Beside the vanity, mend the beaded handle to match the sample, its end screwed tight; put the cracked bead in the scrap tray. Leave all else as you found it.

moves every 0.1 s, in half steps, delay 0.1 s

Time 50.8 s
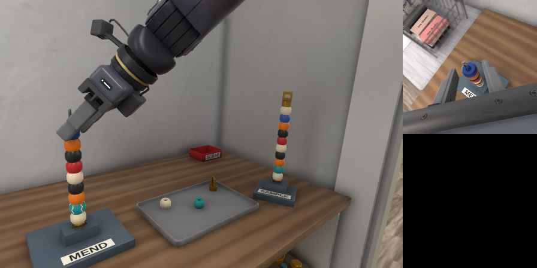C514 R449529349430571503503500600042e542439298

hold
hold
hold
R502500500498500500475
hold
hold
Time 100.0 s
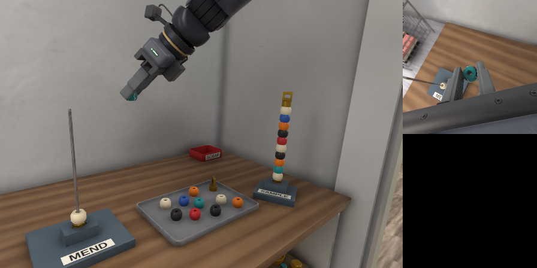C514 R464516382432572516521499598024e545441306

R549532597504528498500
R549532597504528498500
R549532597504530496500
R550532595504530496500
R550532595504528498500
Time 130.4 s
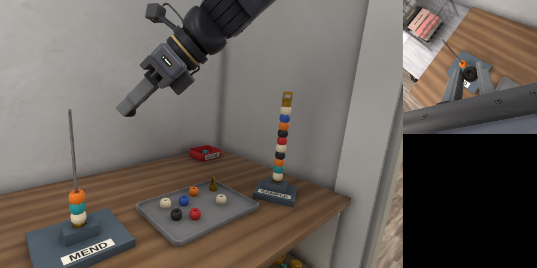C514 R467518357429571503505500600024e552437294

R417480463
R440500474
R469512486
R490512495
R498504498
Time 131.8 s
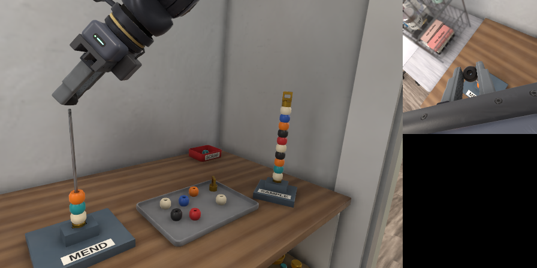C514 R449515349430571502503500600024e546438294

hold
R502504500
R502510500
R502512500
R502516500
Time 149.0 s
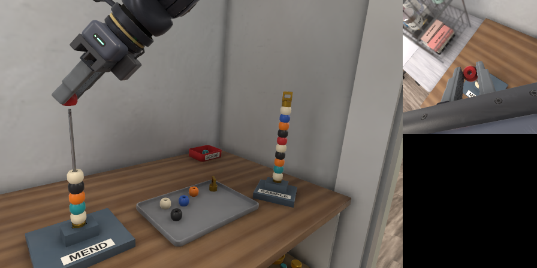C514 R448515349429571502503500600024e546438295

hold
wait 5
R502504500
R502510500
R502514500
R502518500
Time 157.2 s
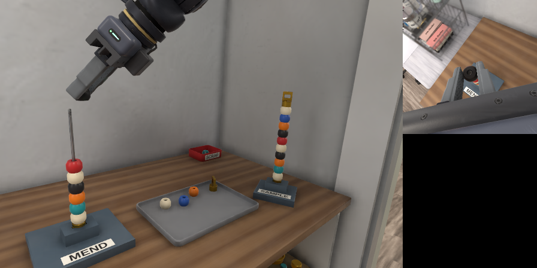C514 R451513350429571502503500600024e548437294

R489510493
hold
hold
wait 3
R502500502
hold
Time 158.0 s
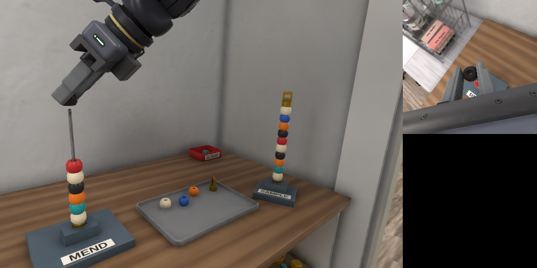C514 R449515349429571502503500600024e546438295

hold
R504498500
hold
hold
R500504500
R500510500
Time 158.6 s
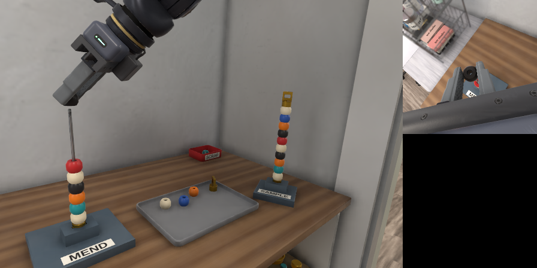C514 R449515349429571502503500600024e546438295

R502512500
R502516500
R502530500
R502544500
R502556500
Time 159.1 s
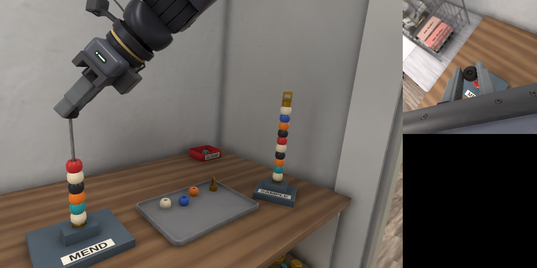C514 R449521349429571502503500600024e544438296

R502568500
R502564500
R502552500
R502532500
R502516500
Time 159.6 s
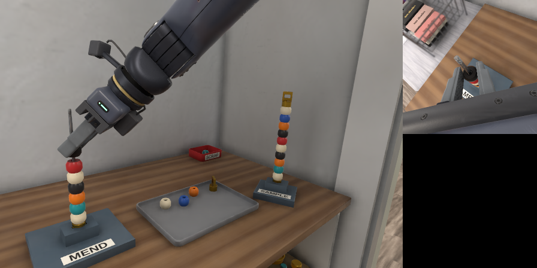C514 R449536349429571502503500600024e538441302

hold
R502500500
hold
hold
R502500500500500500518
hold
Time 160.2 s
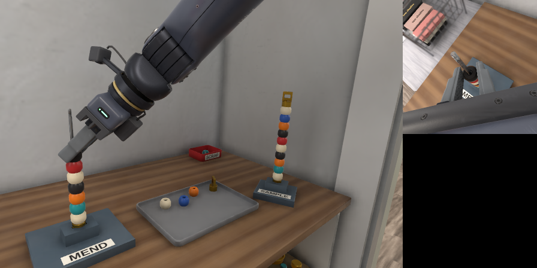C514 R449538349429570502503500600024e537442303

hold
hold
R510498499
R524498498
R546500503
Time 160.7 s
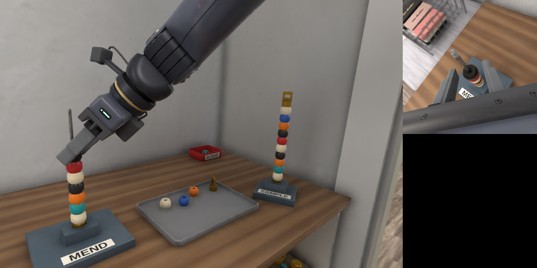C514 R449538349429571502503500600042e538442303

R569504509
R576512527500504500493
R567526550500514500500
R563536570500520500500
R559540578500522500500
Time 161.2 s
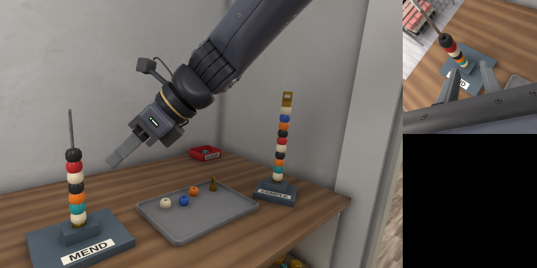C514 R467542357429570507510500600035e544440304

R562542582500522498500
R562540582500522498500
R562540584500522500500
R559540580502522500500
R561542580502522500500
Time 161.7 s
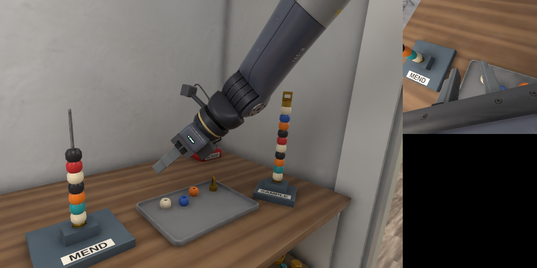C514 R482552377432571519527501596035e545445317

R559540580500522500500
R553542571500520500500
R542544553502516500500
R526544534500510500500
R513540517
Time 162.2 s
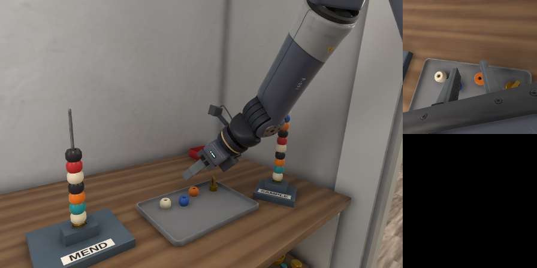C514 R497566397437570532545500589035e547453331

R504528504
R502512500
hold
hold
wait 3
R500498496
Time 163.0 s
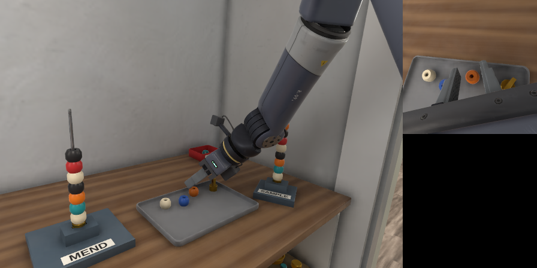C514 R498571398437570532546501589035e547457336

hold
hold
hold
R500510500
R500522500
R500528498
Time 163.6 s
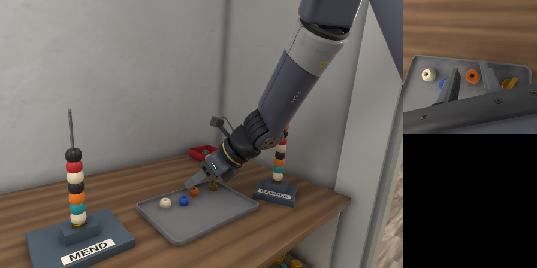C514 R498572398437570532546501589035e547458336

R502524498
R502516498
hold
hold
R500498500502502500482
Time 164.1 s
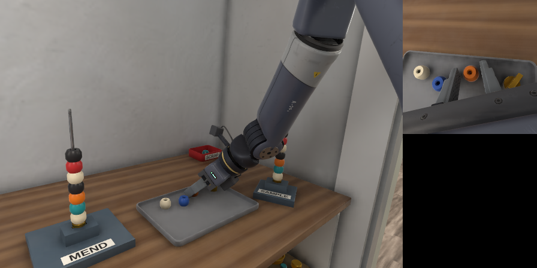C514 R498577398437570532546501589035e546461340

hold
R500498498500500500500
R502498498
R502496500
R502482500500500500492
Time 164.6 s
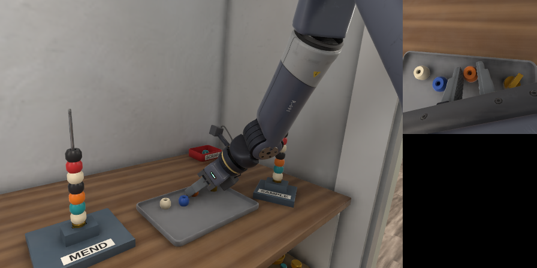C514 R498577398437570533547500589024e546461340

R500464498
R491438489500498500500
R481420479500496500500
R468416464500488500500
R455420451500482500500
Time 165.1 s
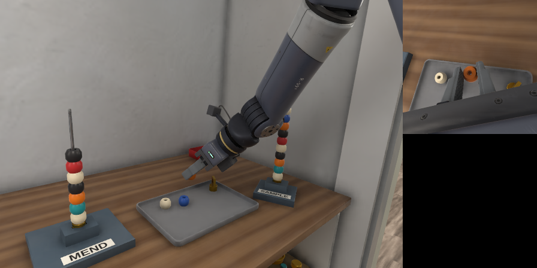C514 R496565396437570532545500589024e547453331

R446420443500480500500
R446422441500480500500
R446422441500480500500
R444420444500480500500
R444418442500480502500
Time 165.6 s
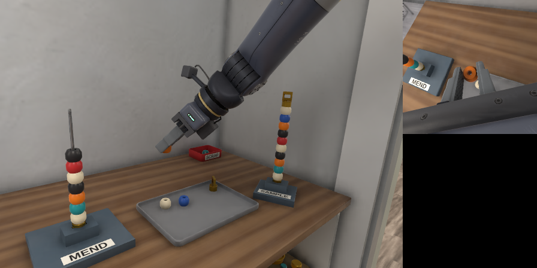C514 R482543382433571521529500596024e547443314

R446422441498480502500
R446420441498480500500
R446424441500480500500
R444428440500480502500
R440440438500482502500
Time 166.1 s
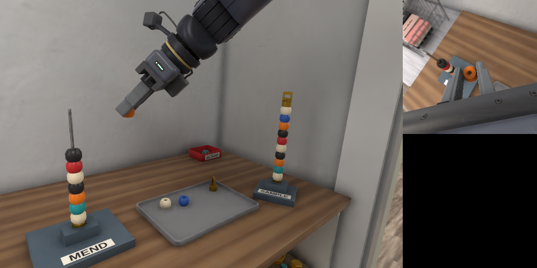C514 R465520365430571507509500600024e548438300

R435460434
R433480432
R453500451
R474512472
R491512491
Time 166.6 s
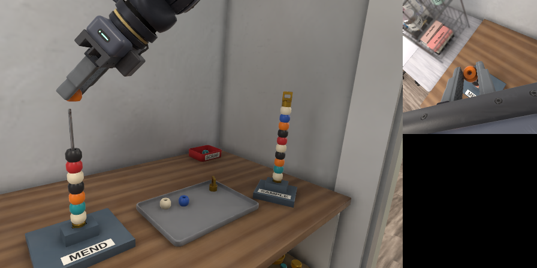C514 R450513350429571503503499600024e547438294

hold
hold
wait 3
R504498502
hold
hold
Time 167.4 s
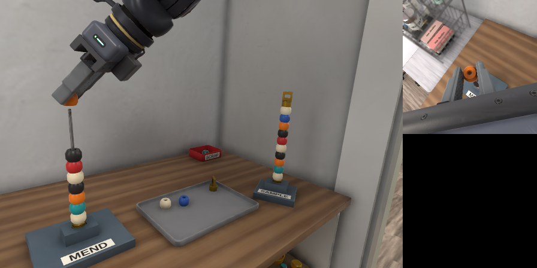C514 R449515349429570503503500600024e546438294

hold
R500504500
R500510500
R502514500
R502518500
R502536500
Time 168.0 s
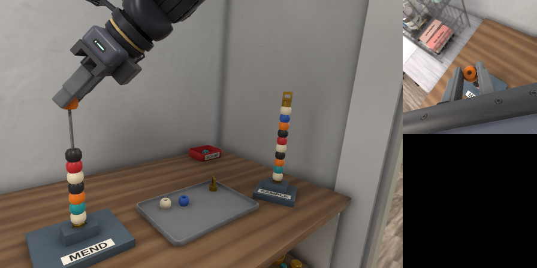C514 R449517349429570503503500600024e545438295

R502554500
R502562500
R502560500
R502542500
R502520500
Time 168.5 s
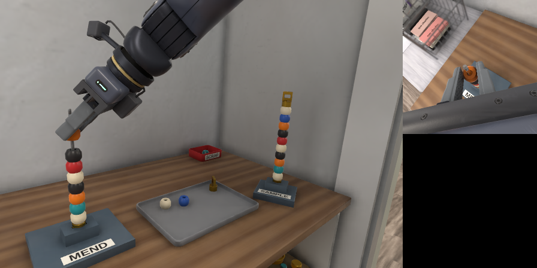C514 R449531349429570502503500600024e540440300

R502506500
hold
hold
R502500500500500500518
hold
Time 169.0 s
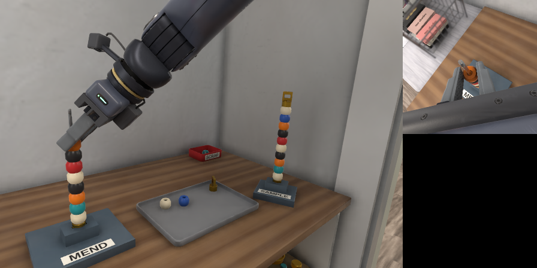C514 R449533349429570503503500600024e539441301

hold
hold
hold
hold
R510498499
R524498498
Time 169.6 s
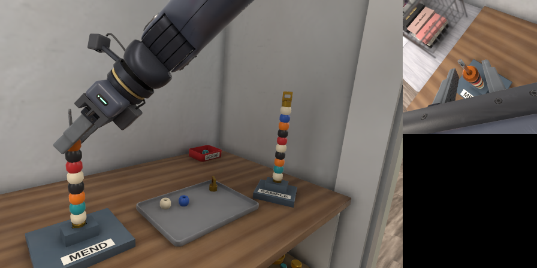C514 R449534349429570503503500600042e539441301

R546500501
R569506507
R576518523500502500493
R571536545500504500500
R564550564500506498500
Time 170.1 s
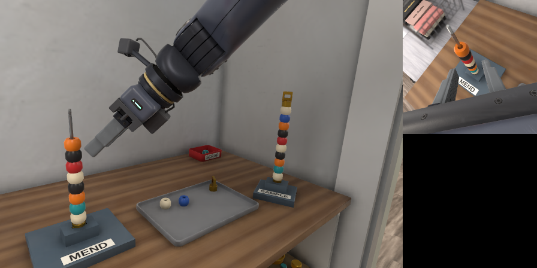C514 R462535351429570503504500600039e545439300

R561556568500508498500
R559556570500510500500
R561556570500508500500
R561556570500508500500
R559556570500508500500
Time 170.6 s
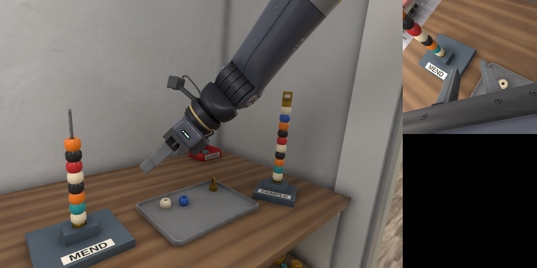C514 R478550369429570507511500599035e545444315

R554560565500508500500
R550564557500508498500
R537562540
R519550521502502500500
R506530506
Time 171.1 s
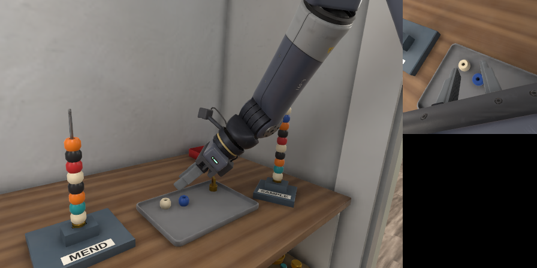C514 R492567385430571511517501599035e547455333

hold
R500500498
hold
hold
hold
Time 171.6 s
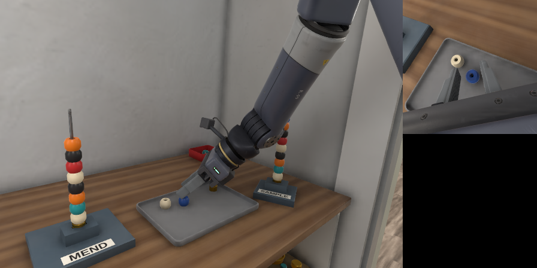C514 R493571386430570512517500599035e546457336

hold
R500498496
hold
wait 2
R500510500
R500522500
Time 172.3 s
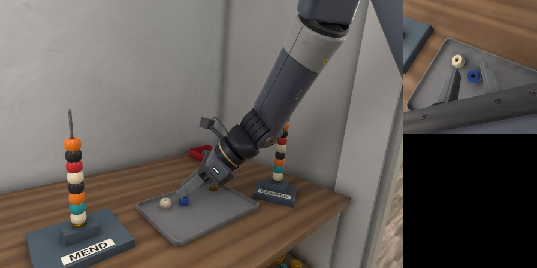C514 R492571385430570512517500599035e546457335

R500528500
R502524500
R502516498
hold
hold
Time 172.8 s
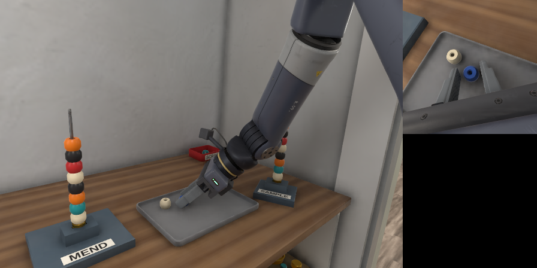C514 R492577385430570512517500599035e545461339

R500498500500502500482
hold
R502498500500500500500
hold
R502496498
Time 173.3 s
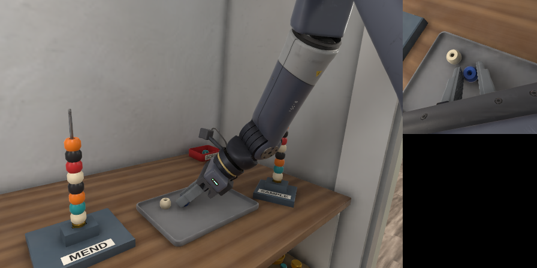C514 R492577385430571512517500598024e545461339

R500482498
R498462498500500500492
R491432491500498500500
R481410479
R466402466500496500500
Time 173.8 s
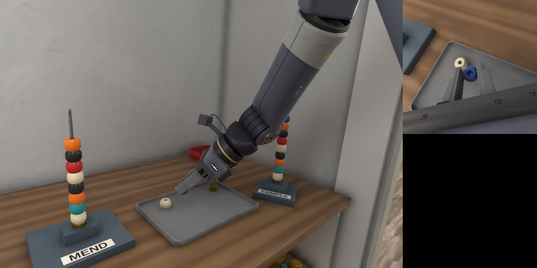C514 R491566384430571512517500599024e546456334

R453408457500492500500
R449410455500492500500
R447408455500492502500
R447410455500492502500
R447410453500492500500
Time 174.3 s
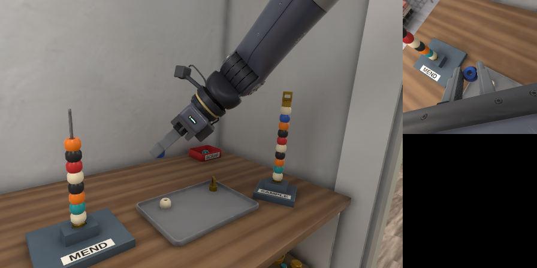C514 R478541373430571508511500599024e547443314

R449410451498492500500
R449412453498492502500
R443416450500492502500
R438426446500494500500
R432450442500496500500
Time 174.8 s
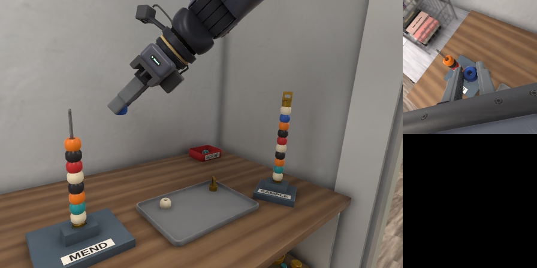C514 R463518360429571503504500600024e549438299

R430474441
R447498455
R468510474
R489510489
hold
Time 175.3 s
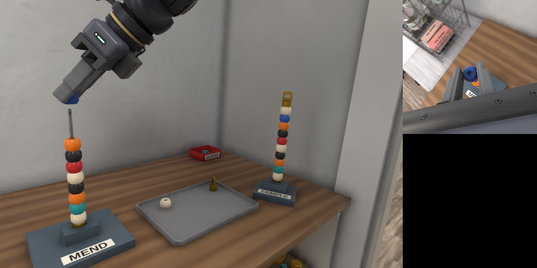C514 R449515349430571502503500600024e546438294

R502500500
hold
hold
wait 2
R504498502
hold
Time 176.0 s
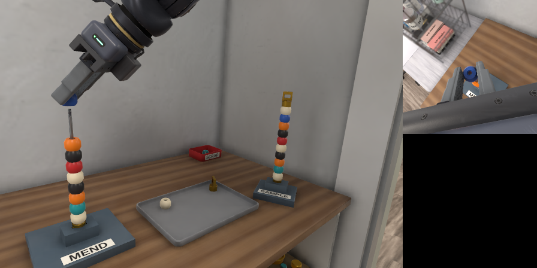C514 R448515349429571502503500600024e546438295

hold
hold
R502504500
R502510500
R500514500
R500516500
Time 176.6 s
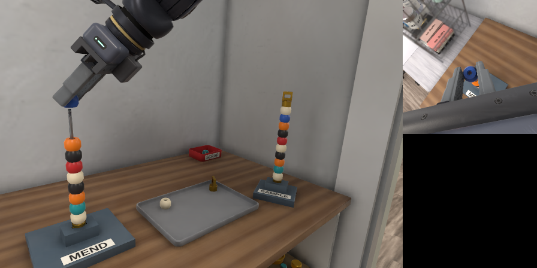C514 R449516349429571502503500600024e546438295

R500526500
R502536498
R502542498
R502540500
R502530500
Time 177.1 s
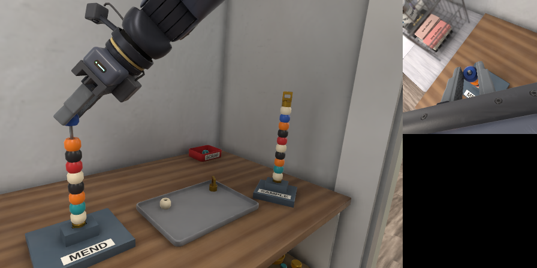C514 R449524349429571502503500600024e543439297

R502516500
hold
hold
hold
R502500500500500500518
hold
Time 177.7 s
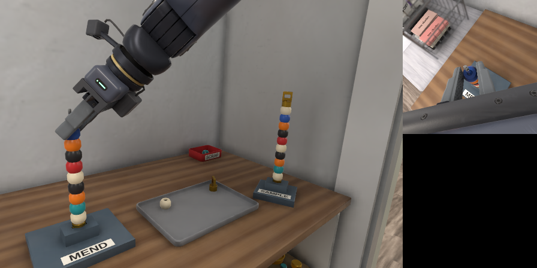C514 R449529349429571502503500600024e541440299

hold
hold
hold
hold
R508498499
R522498501
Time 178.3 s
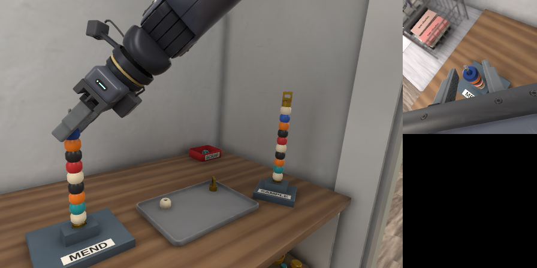C514 R449529349429571502503500600042e541440299

R544500501
R565506506
R567520520500500500493
R559542540500502500500
R550560555500504500500
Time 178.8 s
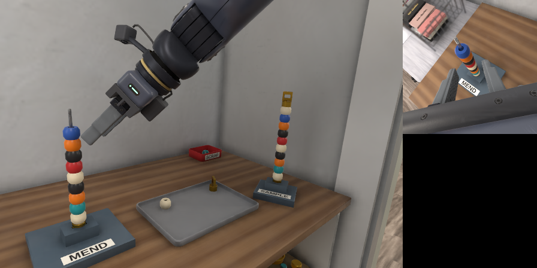C514 R461531351429571502503500600041e546438298

R544566561500504500500
R542568563500504500500
R540566563500504500500
R540566563500504500500
R542566563500504500500
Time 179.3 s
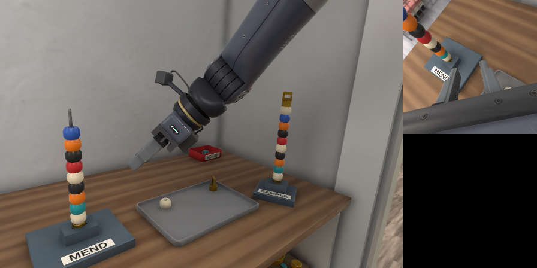C514 R473548367429570504506500600035e543445314

R538570558
R531572548502504498500
R522566533
R511548515
R504528504500500500500
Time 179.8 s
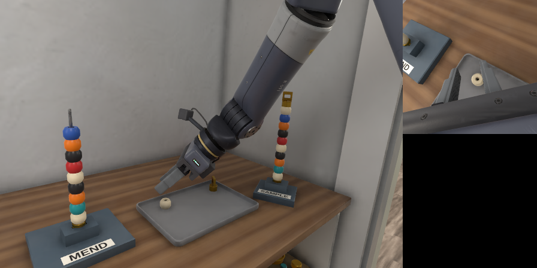C514 R482567381430571506509500600035e541456332

R502510500
hold
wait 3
R500498498
hold
hold
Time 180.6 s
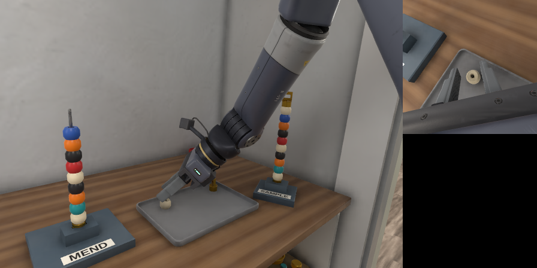C514 R482571381430571506509500600035e540458335

R502498498
hold
R502500500
R502510500
R502522500
R502526498
R502526500
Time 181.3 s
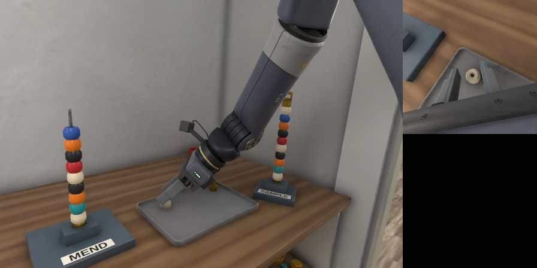C514 R482573381430571506509500600035e540459336

R502514500
hold
hold
R500498498500500500482
hold
hold
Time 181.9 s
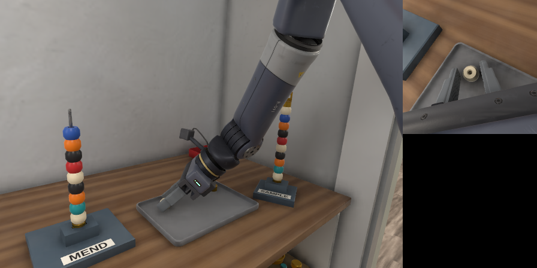C514 R482577381430571506509500600034e539461338

R502500500
R502496500
R502484500
R500466498500500500492
R495438492
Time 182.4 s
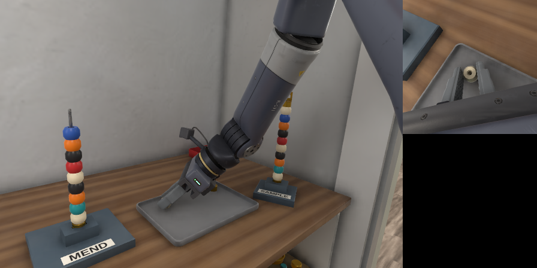C514 R482575381430571506509500600024e539461337

R489414485
R478402473500498502500
R468404466500496502500
R463406462500496500500
R463408462
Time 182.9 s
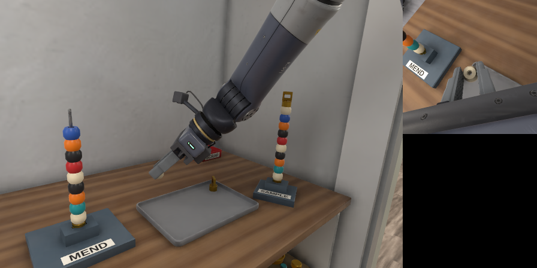C514 R477554376429570506508500600024e543449322

R461406460500496500500
R461406460
R463408462498496502500
R463410460
R457414455500496500500
